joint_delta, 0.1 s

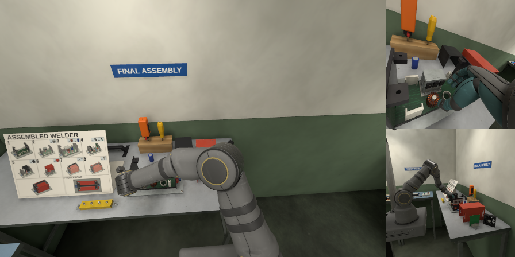R joints -16 42 47 101 -82 73 155, 439 303 101, 28 20 -94, 66 -75 4, 42, tips 13 12 105, 18 67 105, 3 66 105. Torso joints 580. Base. Camera 24 154 713, 77 -5 -64, -7 -100 0

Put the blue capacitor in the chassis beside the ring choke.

R519515505436491477365501t500500500i500500500m500499500 B500500500
